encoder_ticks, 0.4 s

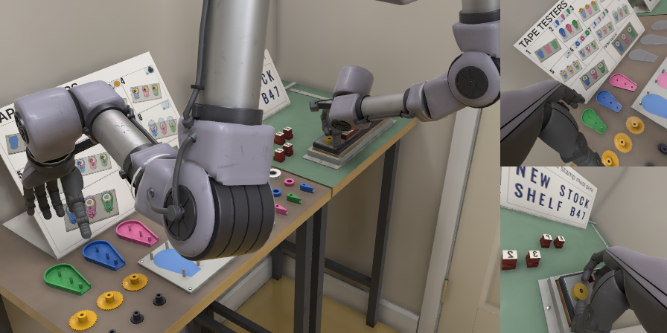R joints -20 1 85 -40 -41 67, 335 -342 46, 4 -4 -100, 75 -66 6, 19, tips 15 23 108, 23 69 110, 5 44 71, -11 40 64, -27 37 58. L joints -20 22 118 23 -70 -2, 338 334 167, -19 1 -98, -96 21 19, 96, tips 15 12 123, 26 -105 124, 5 -106 125, -16 -106 122, -40 -102 103. Torso joints 684. Base. Camera -403 660 708, 61 -60 -51, -71 -71 -2
1825,2059,3019,1596,1583,2807,19,15,23,108,23,69,110,5,44,71,-11,40,64,-27,37,58,1823,2298,3389,2314,1248,2027,96,15,12,123,26,-105,124,5,-106,125,-16,-106,122,-40,-102,103,684,0,0,2048

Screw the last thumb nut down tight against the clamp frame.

1808,2170,3112,2125,1640,2112,18,16,23,108,23,69,110,5,44,73,-11,40,66,-27,37,59,1823,2296,3389,2313,1248,2026,96,15,12,123,26,-105,124,5,-106,125,-16,-106,122,-40,-102,103,684,0,0,2048
